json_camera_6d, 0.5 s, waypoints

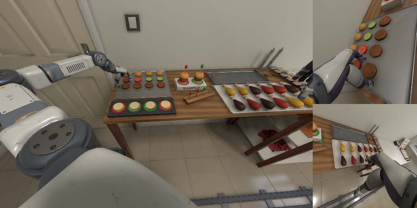R 460 -59 342, 0 68 73, 61 -58 54, 96, tips 15 -12 123, 21 106 124, 4 106 125, -13 107 122, -28 104 102. L -217 -142 725, 0 69 73, -66 54 -52, 73, tips 15 -3 124, 24 -90 125, 6 -90 125, -10 -40 66, -21 -39 60. Base. Head 38 47. Camera 474, 0 -68 -73
{"right": {"position": [0.460, -0.059, 0.342], "rotation": [-0.791, -0.446, 0.418, 0.611, -0.579, 0.540], "gripper": 0.096, "thumb": [0.015, -0.012, 0.123], "index": [0.021, 0.106, 0.124], "middle": [0.004, 0.106, 0.125], "ring": [-0.013, 0.107, 0.122], "little": [-0.028, 0.104, 0.102]}, "left": {"position": [-0.217, -0.142, 0.725], "rotation": [0.750, 0.482, -0.454, -0.662, 0.543, -0.517], "gripper": 0.073, "thumb": [0.015, -0.003, 0.124], "index": [0.024, -0.090, 0.125], "middle": [0.006, -0.090, 0.125], "ring": [-0.010, -0.040, 0.066], "little": [-0.021, -0.039, 0.060]}, "base": [0.000, 0.000, 0.000], "head": [0.658, 0.819]}

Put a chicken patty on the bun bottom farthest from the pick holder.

{"right": {"position": [0.460, -0.059, 0.342], "rotation": [-0.791, -0.447, 0.417, 0.611, -0.579, 0.540], "gripper": 0.096, "thumb": [0.015, -0.012, 0.123], "index": [0.021, 0.106, 0.124], "middle": [0.004, 0.106, 0.125], "ring": [-0.013, 0.107, 0.122], "little": [-0.028, 0.104, 0.102]}, "left": {"position": [-0.216, -0.132, 0.739], "rotation": [0.751, 0.483, -0.451, -0.661, 0.546, -0.514], "gripper": 0.062, "thumb": [0.015, -0.009, 0.124], "index": [0.024, -0.084, 0.125], "middle": [0.006, -0.085, 0.125], "ring": [-0.010, -0.040, 0.066], "little": [-0.021, -0.039, 0.060]}, "base": [0.000, 0.000, 0.000], "head": [0.658, 0.819]}
